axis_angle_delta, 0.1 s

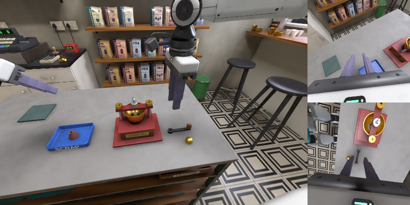R 438 -214 170, 0 0 -100, 99 -15 0, 39. L 630 202 199, 51 -35 -79, -58 -82 0, 32. Base. Camera 151 -30 433, 73 -27 -63, -35 -94 0

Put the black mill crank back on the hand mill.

right position: -0.1 -0.2 -0.8; rotation: -0.22 0.16 -0.96 1.9
left position: 0.0 0.1 0.0
base: 0.0 0.0 0.0
